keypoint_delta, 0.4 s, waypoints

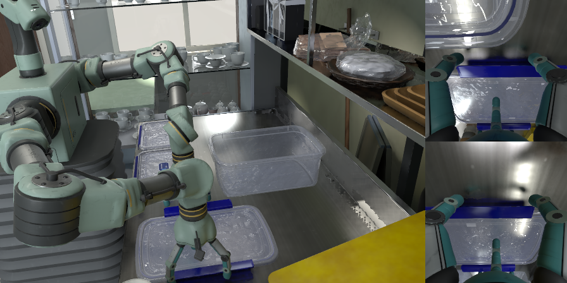R -67 614 627, -1 100 1, -93 -1 36, 124, tips 0 -70 147, 61 35 147, -60 35 146. L -103 614 861, 1 100 -1, 78 0 63, 124, tips 0 70 147, 61 -35 147, -60 -35 146. Base. Camera 645, -2 43 90, 100 5 0

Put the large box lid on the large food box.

R498509507506500498497501501t500501500i500500500m500500500 L501510493503500502494498498t500500499i500500500m500500500 B500500500
